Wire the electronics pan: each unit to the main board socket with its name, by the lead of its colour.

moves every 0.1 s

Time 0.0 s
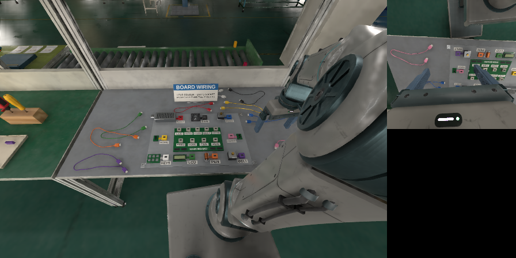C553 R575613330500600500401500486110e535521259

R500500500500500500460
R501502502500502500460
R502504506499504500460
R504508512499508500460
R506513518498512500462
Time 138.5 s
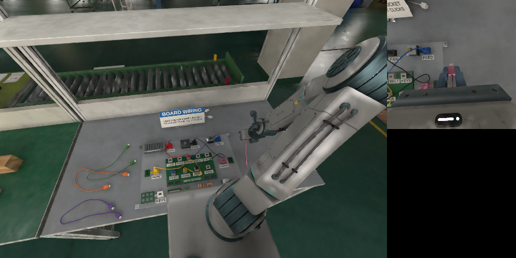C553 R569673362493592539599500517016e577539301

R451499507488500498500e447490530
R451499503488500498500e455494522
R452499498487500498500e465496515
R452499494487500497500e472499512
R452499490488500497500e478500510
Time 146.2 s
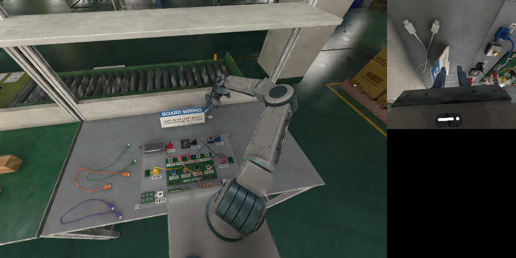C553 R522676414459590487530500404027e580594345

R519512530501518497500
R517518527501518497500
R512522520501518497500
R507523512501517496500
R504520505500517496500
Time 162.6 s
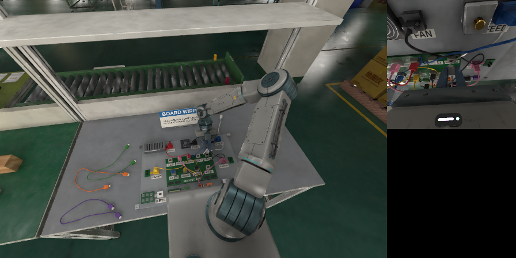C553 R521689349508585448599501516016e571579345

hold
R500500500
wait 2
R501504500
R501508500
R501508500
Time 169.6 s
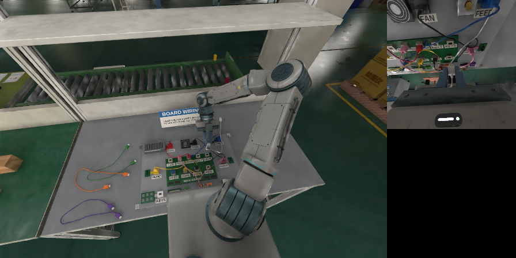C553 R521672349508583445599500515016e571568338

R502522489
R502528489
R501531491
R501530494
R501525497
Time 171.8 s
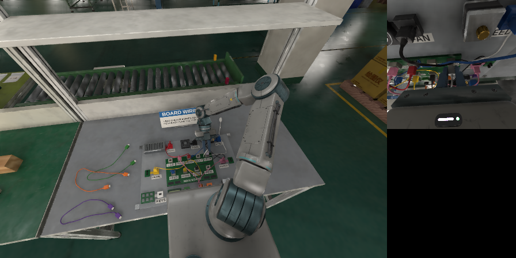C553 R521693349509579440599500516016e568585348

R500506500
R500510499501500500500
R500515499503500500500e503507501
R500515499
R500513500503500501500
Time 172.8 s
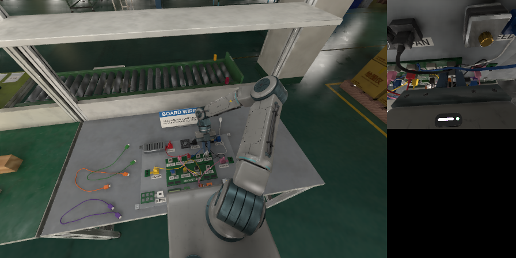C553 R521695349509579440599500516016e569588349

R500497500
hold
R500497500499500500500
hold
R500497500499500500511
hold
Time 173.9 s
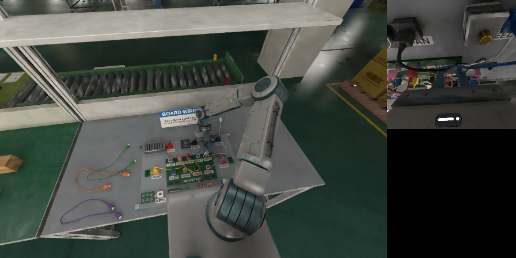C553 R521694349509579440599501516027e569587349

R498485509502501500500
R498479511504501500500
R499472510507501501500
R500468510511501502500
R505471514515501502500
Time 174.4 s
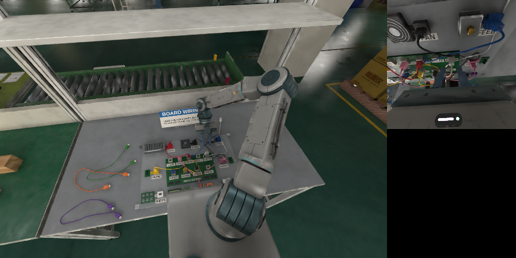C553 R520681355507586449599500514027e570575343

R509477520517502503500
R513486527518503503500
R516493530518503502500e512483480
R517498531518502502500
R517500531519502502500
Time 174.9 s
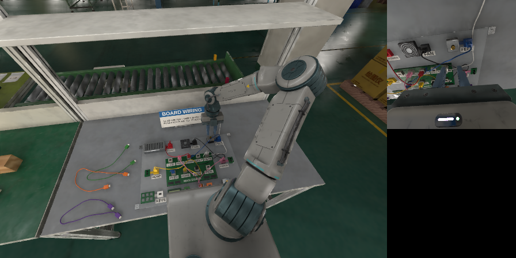C553 R528674370502598480599500510027e575562331

R518501532519502502500
R517502532519503502500
R517502531519503502500
R518503531518503501500
R518504532519503500500
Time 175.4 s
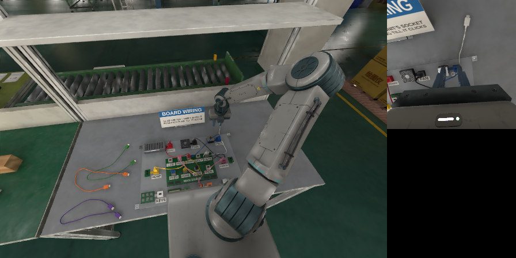C553 R537674385499599512600500506027e577557326

R517505531519503500500
R515506527517503501500
R513507523515503501500
R512510521513502500500e505510508
R510514519513502499500e531528507
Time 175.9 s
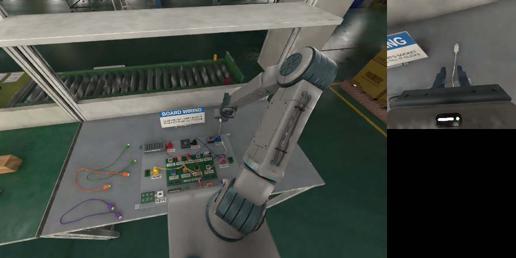C553 R546679401500590543600500500027e573556328

R511517519515503500500e544541505
R508520516517504500500e548552503
R504522511518505499500
R502520507518505499500
R501516503517505499500
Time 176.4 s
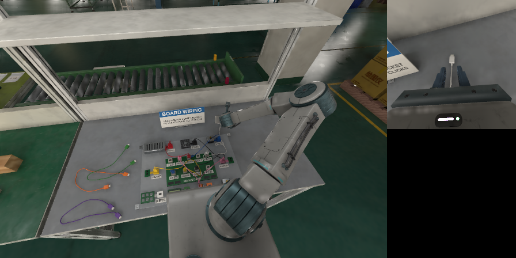C553 R550690408506574567600499492027e594583330

R500510501514505499500
R499506500510505499500
R499503501506504499500
hold
R500500500
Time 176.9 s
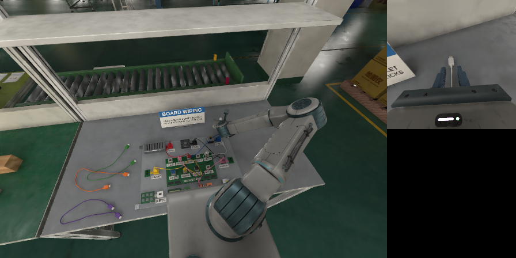C553 R550694408512562578599500485027e599597331

R500500499500500500500
hold
hold
R501502505
R501503510
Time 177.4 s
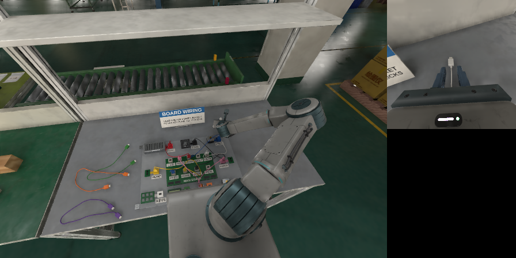C553 R550694409512562578599500484027e599597332

R501505514
R502507517
R503510517
R502511515501501500500
R501510510
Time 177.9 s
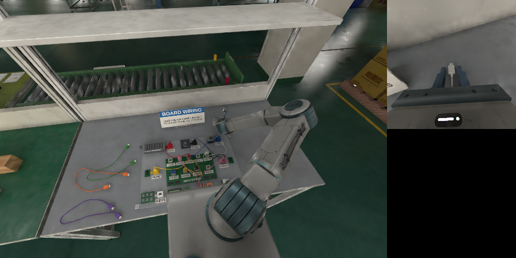C553 R551699418513561578599500484027e596602335

R501508506
R501505503
hold
R500501500
R500500500500500500473
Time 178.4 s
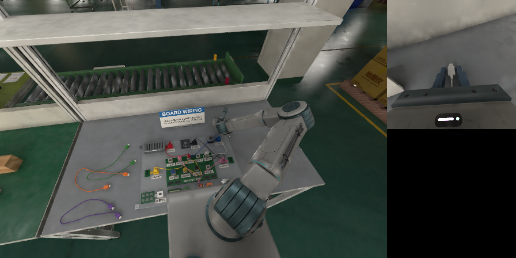C553 R551701419513561578599500484025e596604336

hold
hold
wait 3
R500495500499500500500
R500489500498500500500
R500482499495499501500
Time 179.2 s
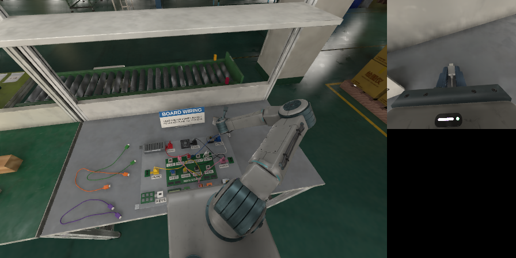C553 R551699419513562577599500484016e596602336

R500475498492499501500
R501468495491499501500
R500463490490499501500
R501462480490499502500
R501465469490499502500
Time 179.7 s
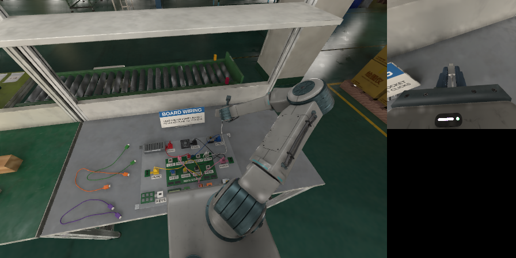C553 R551681414509574566599500486016e590576330

R503474459489499501500
R503483454489499501500
R503491450490499501500
R504495449490499501500e492471474
R503497448489499501500e490473475
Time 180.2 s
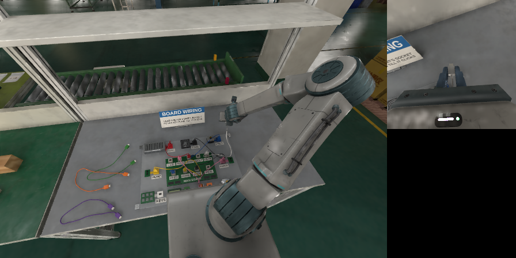C553 R552672389506585552599500488016e584553315

R501498448489499501500
R496498449489498501500
R489498452489498501500
R476499460489499501500
R464500469489499501500e474488505
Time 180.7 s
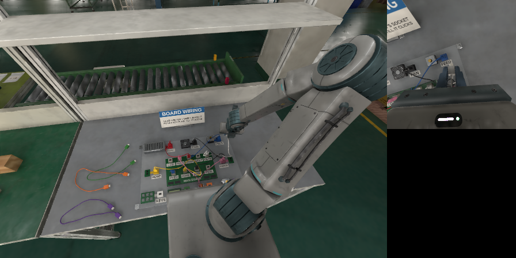C553 R547670364503594534600500491016e573540306

R456501482490498500500e478497514
R452501493490498500500e483505522
R449501494489499501500e487510525
R451501489489499501500e489511524
R454501482490499501500e489511522
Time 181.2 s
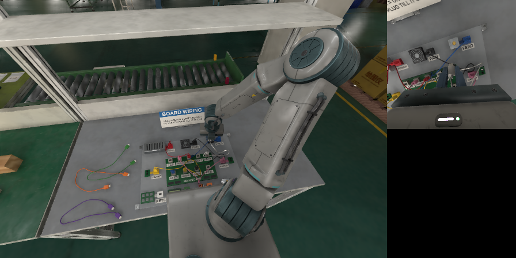C553 R521670357502599515600499494016e564542317

R456501476490499501500e488510520
R459500471490498501500e487509518
R463500467490498501500e487508516
R466500463490498500500e486509516
R467501462490499500500
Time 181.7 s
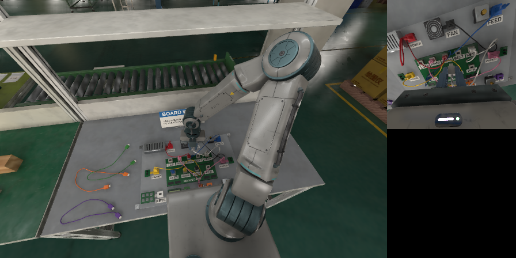C553 R501671343500600499600500496016e556547327

R467501462490499500500
R467500462490498501500
R467500462490498501500
R467500462490498500500
R466501462490498500500
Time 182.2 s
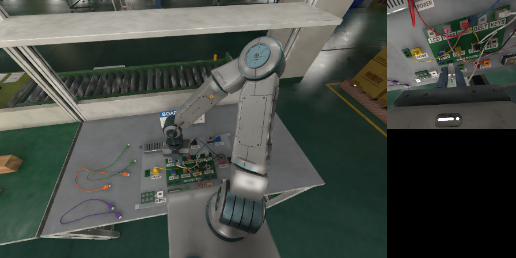C553 R480671319500598478600500500016e544553336

R467502462490498500500
R468506462490498500500e470525521
R469511464490498500500
R474520470490498500500
R480527477490497500500
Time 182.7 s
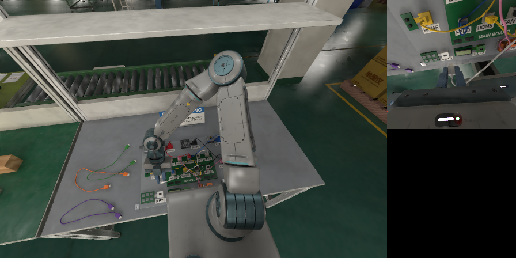C553 R463677300502592460600499504016e526567347

R487528486490497500500
R494526493490497500500
R498521497491497499500
R500515499491497499500
R500510500492496499500
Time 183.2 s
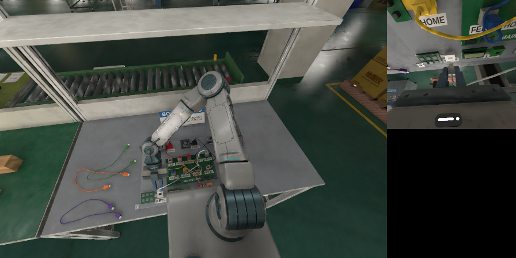C553 R459689295506584446599500510016e521588356

R500505501493496500500
R500502500496497500500
R500501500
hold
hold
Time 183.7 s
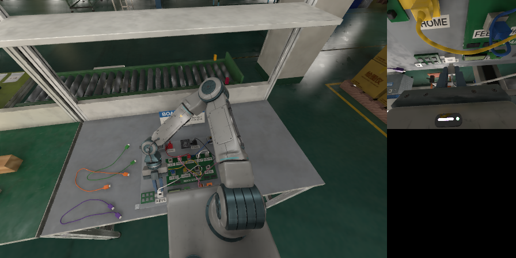C553 R459691296509579439599500515016e521594358

hold
R499503499
R498507497499499501500
R498508498
R500506499
R500504500
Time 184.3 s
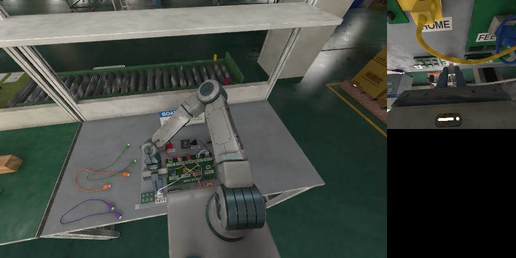C553 R459694295509578439599501516016e520597358

R500504500
R500505500
R500507500
R500510500502500500500
R500514500503500500500
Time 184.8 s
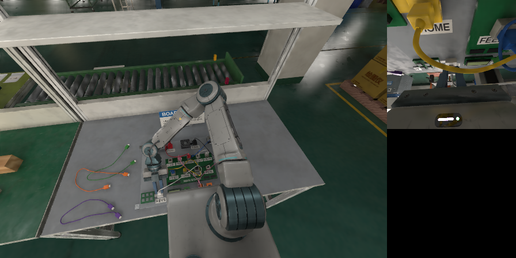C553 R458696295509578439599501516016e519599358

R500514500503500500500
R500514500
R500514500503501501500
R500513500
R500507500502500500500
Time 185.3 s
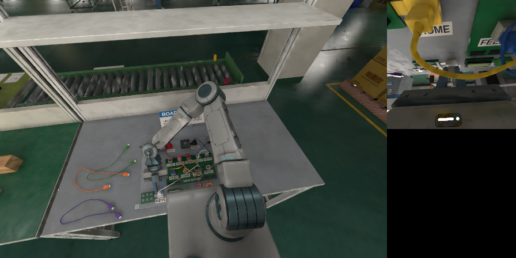C553 R458697295509579439599501516016e518599358

R500501500500500500500
R500500500
hold
hold
R500500500500500500511
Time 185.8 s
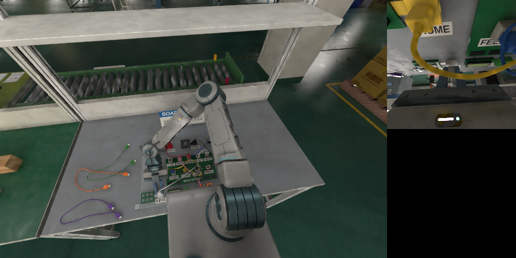C553 R459697295509579439599501516019e519599358

hold
hold
hold
R500498502
R500494505
R499488507501500500500
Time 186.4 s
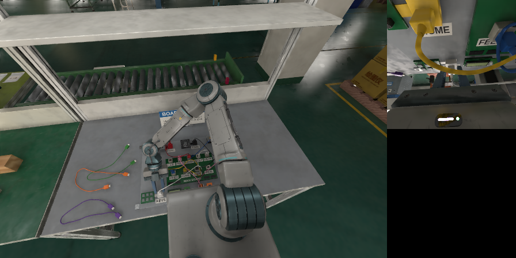C553 R459695296509579439599501516027e520598358

R498481509503500500500
R499475509504500500500e508479496
R499472508505500501500
R500470507505500501500
R500469505505500500500
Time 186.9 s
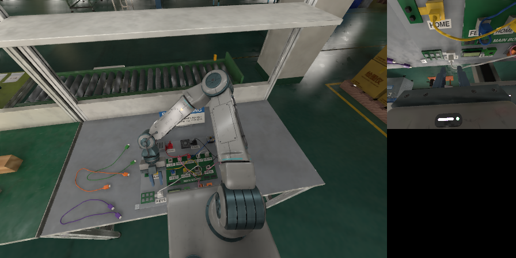C553 R458680301508584446599501516027e524585355

R500469503505500500500
R500469502505500501500
R499472502506500501500
R500478502506500500500
R500487501504500500500
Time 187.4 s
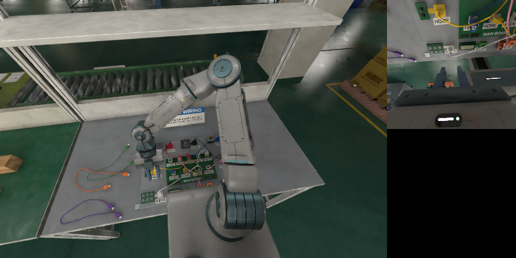C553 R458666302507589455599500516027e527569348

R500495500
R500499500
hold
hold
B500500498
B500500492
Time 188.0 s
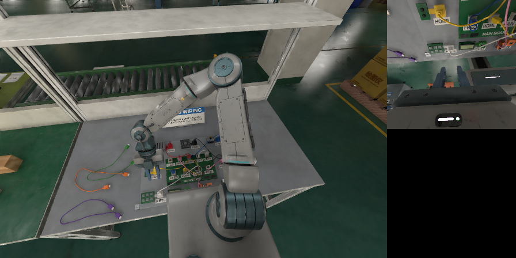C553 R458665302507589456599500516027e527568347

B500500482
B500500471
B500500462
R501500501 B500500454
B500500448
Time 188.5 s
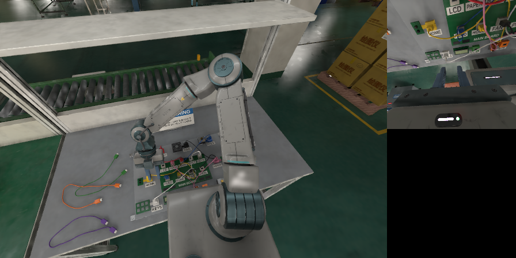C553 R458665302507589456599500516027e525568347

B500500441
B500500435
B500500429
B500500425
B500500421
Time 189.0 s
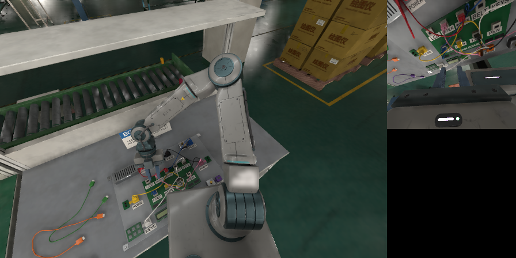C553 R458665302507589456599500516027e524568347

B500500419
B500500418
B500500419
B500500420
B500500422
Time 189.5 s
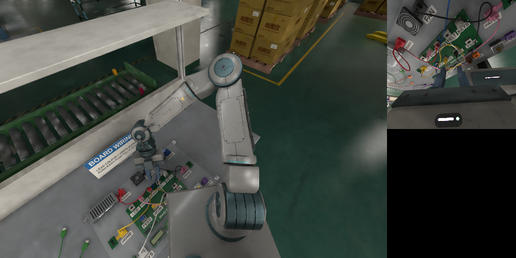C553 R458665302507589456599500516027e524568347

B500500425
B500500430
B500500435
B500500442
B500500449
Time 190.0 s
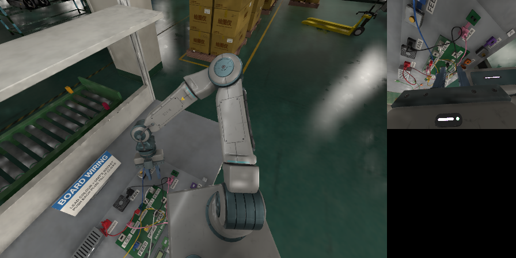C553 R458665302507589456599500516027e525568347

B500500457
B500500465
B500500474
B500500484
R499500499 B499500493
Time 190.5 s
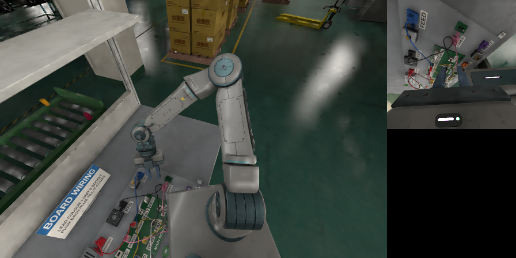C553 R458665302507589456599500516027e527568347

B494500499
B482500501
B467500501
B454500500
B446500500
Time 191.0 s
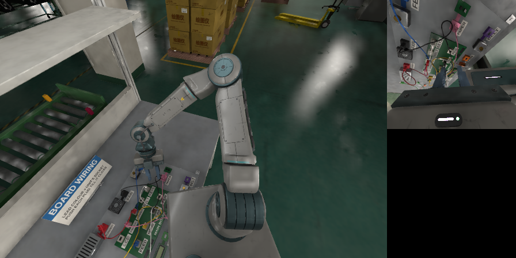C553 R458665302507589455599500516027e527568350

B442500500
B443500500
B447500500
B455500500
B467500500
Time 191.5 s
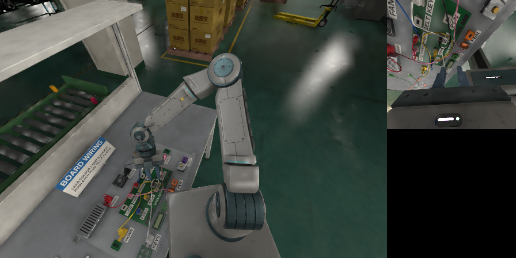C553 R458665302507589456599500516027e527568348

B482500499
B495500501
B501500507
B501500517
B500500528
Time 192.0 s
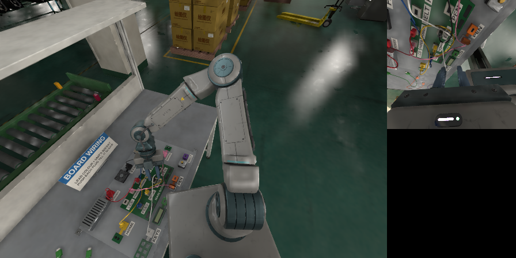C553 R458665302507589456599500516027e528568347

B500500537
B500500544
B500500550
R500500499 B500500557
R500500499500499500500 B500500564
